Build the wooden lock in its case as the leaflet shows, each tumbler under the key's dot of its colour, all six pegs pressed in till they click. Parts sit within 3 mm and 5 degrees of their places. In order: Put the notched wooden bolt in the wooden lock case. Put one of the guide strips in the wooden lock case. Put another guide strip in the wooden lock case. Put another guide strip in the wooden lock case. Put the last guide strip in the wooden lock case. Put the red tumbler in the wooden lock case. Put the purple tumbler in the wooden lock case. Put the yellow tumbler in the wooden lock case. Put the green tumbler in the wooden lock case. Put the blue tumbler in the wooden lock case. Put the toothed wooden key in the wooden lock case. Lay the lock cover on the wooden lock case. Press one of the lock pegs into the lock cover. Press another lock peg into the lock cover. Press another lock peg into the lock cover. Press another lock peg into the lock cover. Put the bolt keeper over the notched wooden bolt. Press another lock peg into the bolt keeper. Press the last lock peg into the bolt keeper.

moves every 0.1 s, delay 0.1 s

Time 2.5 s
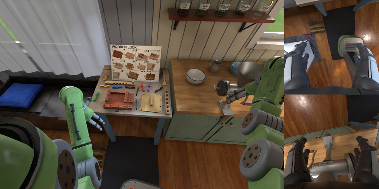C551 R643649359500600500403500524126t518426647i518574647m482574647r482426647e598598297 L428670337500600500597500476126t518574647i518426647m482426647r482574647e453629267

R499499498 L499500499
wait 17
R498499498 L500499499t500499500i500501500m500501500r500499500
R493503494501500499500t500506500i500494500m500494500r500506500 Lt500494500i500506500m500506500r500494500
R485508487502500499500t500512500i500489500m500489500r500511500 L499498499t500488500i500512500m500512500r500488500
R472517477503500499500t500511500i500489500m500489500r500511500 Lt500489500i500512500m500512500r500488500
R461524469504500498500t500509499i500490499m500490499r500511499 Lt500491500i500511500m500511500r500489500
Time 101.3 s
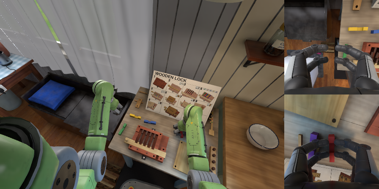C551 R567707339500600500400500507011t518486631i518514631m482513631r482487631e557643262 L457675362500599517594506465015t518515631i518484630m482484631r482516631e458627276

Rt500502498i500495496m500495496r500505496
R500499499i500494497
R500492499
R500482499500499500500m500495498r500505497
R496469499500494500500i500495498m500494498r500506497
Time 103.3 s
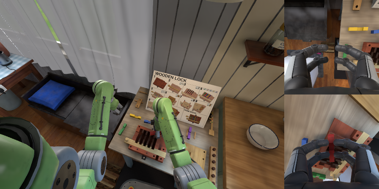C551 R526693333503599488519488403010t518487630i518512630m482513630r482487630e545639266 L457675362500599517594506465015t518515631i518484630m482484631r482516631e458627276

R471499495498462500500
R471499495498463499500
R472499495499464499500
R473500495499465499500
R477502496499470499500
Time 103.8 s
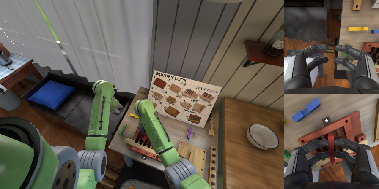C551 R511693331513599490578484439010t518487630i518512630m482513630r482487630e538636268 L458675362500599517594506465015t518515631i518484630m482484631r482516631e458627276

R482505497499476499500
R490509497500486500500
R497510498500495501500
R500506498
R500501499501500500500
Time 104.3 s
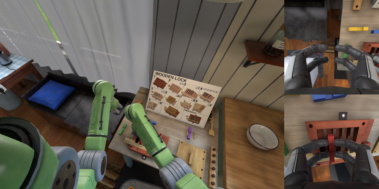C551 R504697330517598493592482465010t518487630i518512630m482513630r482487630e533635268 L458675362500599517594506465015t518515631i518484630m482484631r482516631e458627276

R501500499501500500500
R501499499
hold
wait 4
R501502500500501500500
R502504501501502501500
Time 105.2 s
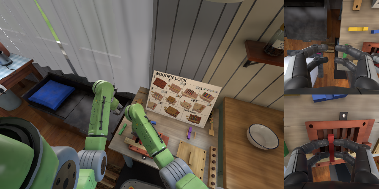C551 R504698330517598494592482465010t518487630i518512630m482513630r482487630e533636268 L458675362500599517594506465015t518515631i518484630m482484631r482516631e458627276

R501503501
hold
R499500500
R499500499
R500501499501500502500
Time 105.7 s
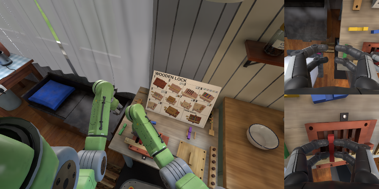C551 R504699331516599494592483463010t518487630i518512630m482513630r482487630e533636268 L458675362500599517594506465015t518515631i518484630m482484631r482516631e458627276

R501503498502500505500
hold
hold
hold
hold
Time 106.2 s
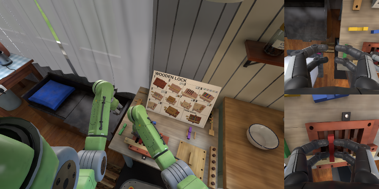C551 R504700331512599496592488463010t518487630i518512630m482513630r482487630e535637267 L458675362500599517594506465015t518515631i518484630m482484631r482516631e458627276

hold
hold
hold
R503502498502500506500
R504505497504500511500
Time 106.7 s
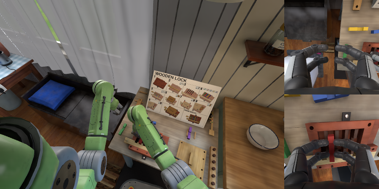C551 R504700331512599496592488463010t518487630i518512630m482513630r482487630e535637267 L458675362500599517594506465015t518515631i518484630m482484631r482516631e458627276

R504506497503500508500
R502505498502500504500t500504497i500493496m500494497r500508496
Rt500501499i500497499m500498499r500503499
R500501498t500499500i500501500m500501500r500499500
R500500499t500498500
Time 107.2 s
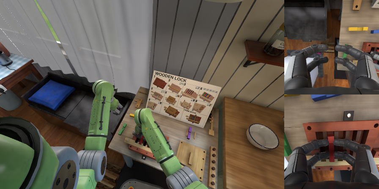C551 R504703331500600500593500463010t518486630i518512630m482513630r482487630e539640262 L457675363500599517594506465015t518515631i518484630m482484631r482516631e458627276

Rt500498500i500503500m500503500r500497500
Rt500496500i500505500m500505500r500495500
Ri500505500
Rt500498500
Rt500499501
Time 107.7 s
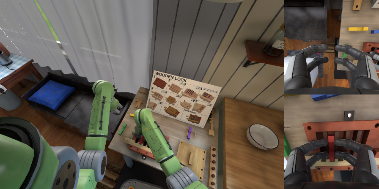C551 R504703331500600500593500463018t518483630i518516630m482517630r482483630e539640262 L458675362500599517594506465015t518515631i518484630m482484631r482516631e458627276

hold
R501498499
R501491499
R505484499i500501500m500501500r500499500
R523484501
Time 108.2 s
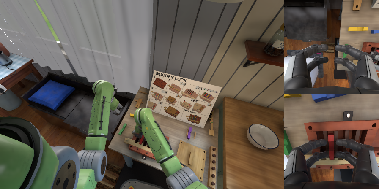C551 R505700331500600500593500463021t518481631i518518630m482518630r482482630e539640262 L458675362500599517594506465015t518515631i518484630m482484631r482516631e458627276

R544489502
R557494503
R563498504
R565500504
R564500504
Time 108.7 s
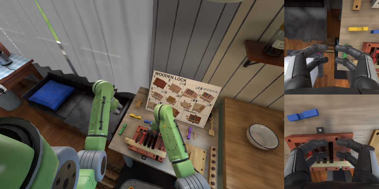C551 R531696333499600500593501463021t518481631i518519630m482519630r482481631e547641258 L457675363500599517594506465015t518515631i518484630m482484631r482516631e458627276

R564500504
R564500504500501499500
R563500504
R561500504e515499511
R553502503e514500511
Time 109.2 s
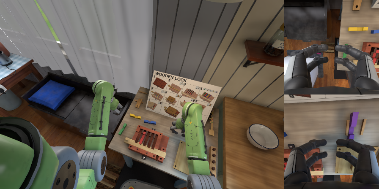C551 R568696336499600500593501462021t518481631i518519630m482519630r482481631e557640260 L457675363500599517594506465015t518515631i518484630m482484631r482516631e458627276

R541505502 L500499499
R524507501
R510509500
R502506500
hold
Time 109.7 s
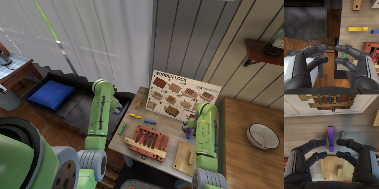C551 R580699337500600500593500462021t518481631i518519630m482519630r482481631e560640262 L457674362500599517594506465015t518515631i518484630m482484631r482516631e457627276

hold
hold
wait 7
R499500499
hold
hold
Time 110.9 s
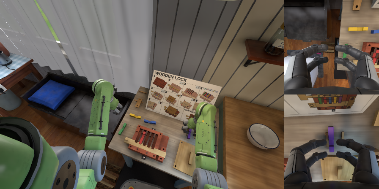C551 R580700337500600500593500462021t518481631i518519630m482519630r482481631e560640262 L457674362500599517594506465015t518515631i518484630m482484631r482516631e457627276

hold
R500506499
R499513499
R499515499
R499512500500500500500t500503500i500498500m500498500r500503500
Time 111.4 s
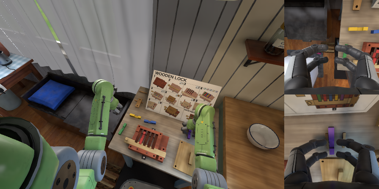C551 R579704337500600500593500462021t518481631i518519630m482519630r482481631e560640262 L457674362500599517594506465015t518515631i518484630m482484631r482516631e457627276

R500506500t500505500i500496500m500495500r500505500
R500502499t500505500i500496500
Rt500504500i500496500m500495500r500505500
Rt500503500i500496500m500495500r500505500
Rt500499500i500496500m500495500r500505500
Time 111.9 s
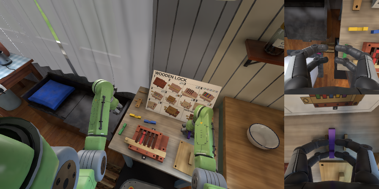C551 R579706337500600500593500462012t518487631i518515630m482514631r482486631e560640262 L457674362500599517594506465015t518515631i518484630m482484631r482516631e457627276

Rt500500499i500498499m500498499r500503499
Rt500502497i500496497m500495496r500505496
R500499499t500502498
R500492499m500496497
R499482499500501500500i500497499m500495498
R496470498500505500500t500502499i500496498r500506497
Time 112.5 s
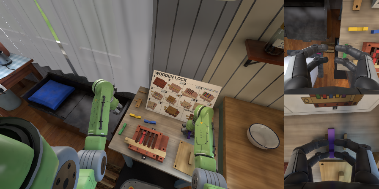C551 R579705337500600500593500462010t518487629i518513629m482513630r482487630e560640262 L457674362500599517594506465015t518515631i518484630m482484631r482516631e457627276

R492463498500512501500t500503499i500495498m500494497
R485474496500523501500t500503498i500494497m500493496r500507496
R479490494501533502500t500504498i500493497m500492496r500508496
R477499493501537502500i500493496m500491495r500509495
R476500493501538502500t500505497i500492496
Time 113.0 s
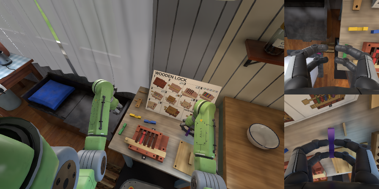C551 R573692335499600501575502434010t518487630i518513630m482513630r482487630e559640260 L457674362500599517594506465015t518515631i518484630m482484631r482516631e457627276

R476500494501537501500
R476500493502537501500
R476500493502538501500
R476499493502538501500
R476499493502538500500
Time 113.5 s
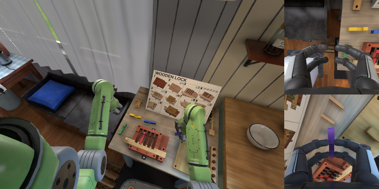C551 R560692332499600505514506401010t518487630i518513630m482513630r482487630e555643253 L457674362500599517594506465015t518515631i518484630m482484631r482516631e457627276

R476500493502538500500
R476500494502538500500
R476500494502538499500
R476499494501538499500
R475499494501537499500
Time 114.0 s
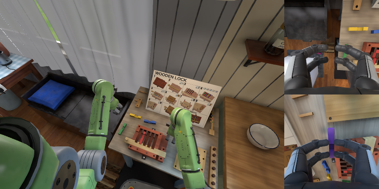C551 R547692329506599508446510416010t518487630i518513630m482513630r482487630e552645249 L457674363500599517594506465015t518515631i518484630m482484631r482516631e458627276

R476500494501537499500
R476500493501538499500
R476499493501538498500
R476499494501538498500
R477500495500537498500
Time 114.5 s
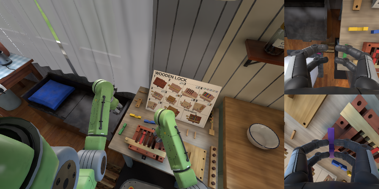C551 R534692326514599503405514472010t518487630i518513630m482513630r482487630e548644251 L457674363500599517594506465015t518515631i518484630m482484631r482516631e458627276

R478500494500535499500
R481502495500530499500
R486505496500523499500
R492508497499514500500
R497510498500506501500
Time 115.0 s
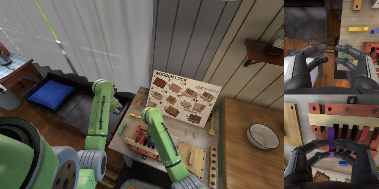C551 R523693324517598495406518530010t518487630i518513630m482513630r482487630e544643257 L458674362500599517594506465015t518515631i518484630m482484631r482516631e458627276

R499506499
R500502499
hold
hold
hold
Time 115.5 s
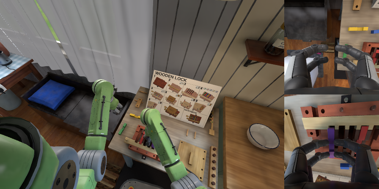C551 R522696323516599494408517535010t518487630i518513630m482513630r482487630e543643257 L457674363500599517594506465015t518515631i518484630m482484631r482516631e458627276

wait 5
R501502498500500499500
R502505497
R501504498
R500501499
R499500500i500492495r500509496
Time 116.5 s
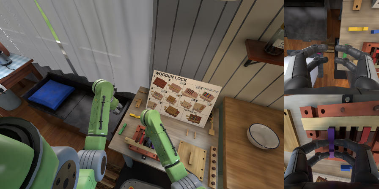C551 R522698323517598493408518535010t518487630i518513630m482513630r482487630e543644257 L457674363500599517594506465015t518515631i518484630m482484631r482516631e458627276

R499500500
R500501499501500503500
R501503499502500505500
hold
R501500498
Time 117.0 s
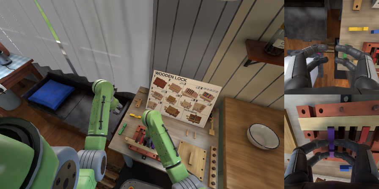C551 R522699323512599495407513535010t518487630i518513629m482513630r482487630e544644256 L457674362500599517594506465015t518515631i518484630m482484631r482516631e458627276

hold
hold
hold
R502502498502500506500
R503505498504500511500
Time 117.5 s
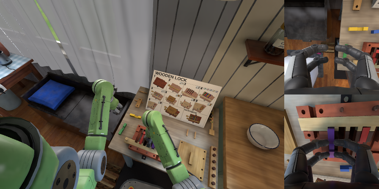C551 R522699323511599495407512535010t518487630i518513629m482513630r482487631e545644255 L457674362500599517594506465015t518515631i518484630m482484631r482516631e458627276

R503506497504500509500
R502505498t500504497i500494497m500493497r500507497
R501503498501500501500t500501499i500498499m500498499r500502499
Rt500499500i500501500m500501500r500499500
Rt500498500r500498500
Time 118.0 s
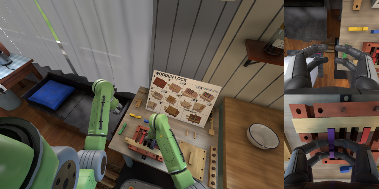C551 R522702323501600500407501536010t518487630i518513629m482513630r482487631e548646250 L457674363500599517594506465015t518515631i518484630m482484631r482516631e458627276

Rt500497500i500502500m500503500r500497500
Rt500497500i500503500m500503500r500497500
Rt500497500i500503500m500504500r500496500
hold
Ri500502500
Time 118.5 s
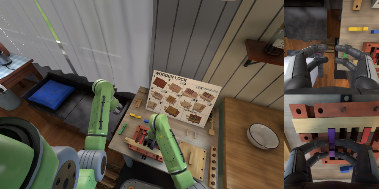C551 R522702323501600500407501536017t518483630i518516629m482516630r482483631e548646250 L457674363500599517594506465015t518515631i518484630m482484631r482516631e458627276

Rt500499501i500502501
R500498499m500501500
R500491499
R501481499
R500470499
R500465499
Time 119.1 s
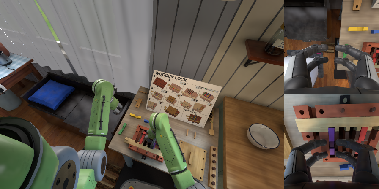C551 R523698323501600500407501536020t518482631i518518630m482518630r482482631e548646250 L457674363500599517594506465015t518515631i518484630m482484631r482516631e458627276

R500471500
R500482500
R500491499
hold
hold
